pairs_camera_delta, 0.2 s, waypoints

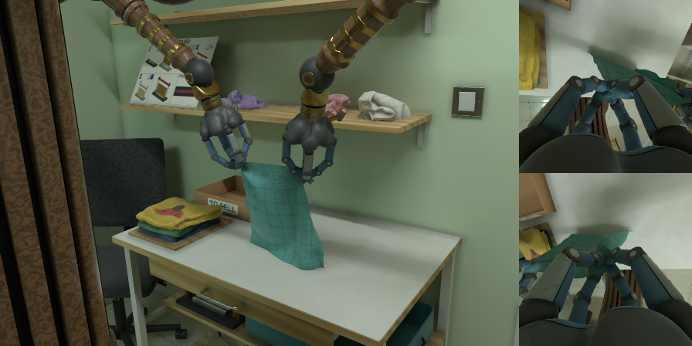R 122 4 1179, -4 82 57, -10 56 -82, 3, tips 0 -13 174, 10 -4 172, 2 9 172, -9 1 173. L -65 -28 1321, 37 89 28, 87 -44 24, 2, tips 0 12 176, 9 2 174, 0 -10 174, -11 -1 175. Base. Camera 617, -4 -96 -28

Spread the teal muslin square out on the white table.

R: position x=-17 y=-12 z=-25 rotation rx=-4.0 ry=+0.1 rz=+3.7 grip=-3 thumb thumb_x=+0 thumb_y=+13 thumb_z=-9 index index_x=-19 index_y=+4 index_z=-13 middle middle_x=-2 middle_y=-19 middle_z=-14 ring ring_x=+20 ring_y=-1 ring_z=-14 | L: position x=-16 y=-12 z=-26 rotation rx=-5.1 ry=-1.7 rz=+3.1 grip=-2 thumb thumb_x=+0 thumb_y=-17 thumb_z=-11 index index_x=-24 index_y=-1 index_z=-17 middle middle_x=+0 middle_y=+25 middle_z=-18 ring ring_x=+24 ring_y=+1 ring_z=-18 | base forward=+0 left=+0 turn_left=+0.0
